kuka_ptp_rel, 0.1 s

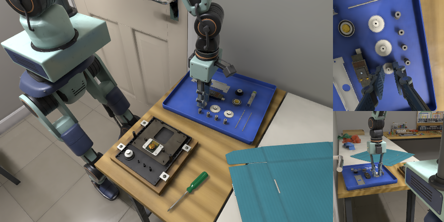R joints -21 45 -2 105 3 30 15, 491 159 28, 1 0 -100, 2 -100 0, 20. Torso joints 388. Base. Camera 701 -335 585, -39 52 -75, 84 54 -6

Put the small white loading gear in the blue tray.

PTP_REL {A1 -0.07, A2 -0.89, A3 -0.06, A4 0.26, A5 -0.03, A6 0.60, A7 0.05}
